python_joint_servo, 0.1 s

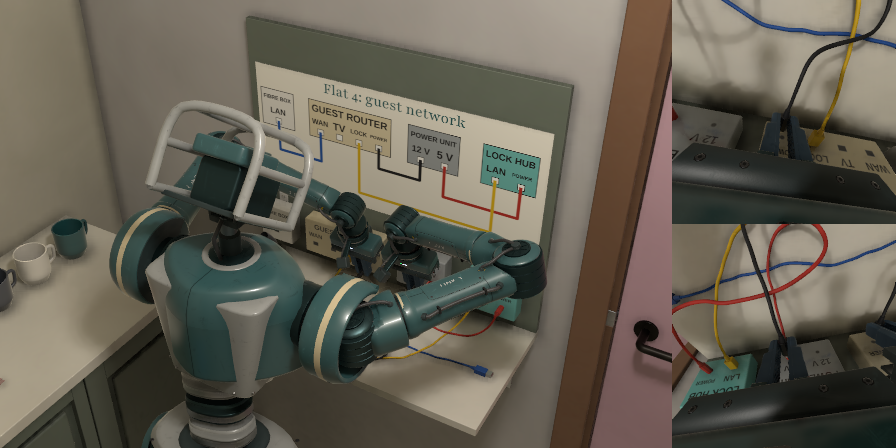R joints 105 43 -108 120 -102 74 -102, 445 -150 116, 31 -1 -95, -1 100 -1, 11. L joints 100 13 -108 97 -101 71 -93, 479 0 83, 31 0 -95, 1 100 0, 12. Torso joints 447. Base. Camera -884 -794 1284, 70 44 -56, 52 -85 -2
right.servo_j([1.836, 0.751, -1.883, 2.092, -1.779, 1.298, -1.777])
right.gripper.move(0.011)
left.servo_j([1.752, 0.229, -1.893, 1.701, -1.756, 1.245, -1.624])
left.gripper.move(0.012)
torso.move(0.447)
base.move(0.000, 0.000, 0.000)

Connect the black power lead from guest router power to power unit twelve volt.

right.gripper.move(0.000)
left.servo_j([1.753, 0.240, -1.893, 1.698, -1.754, 1.242, -1.638])
left.gripper.move(0.000)
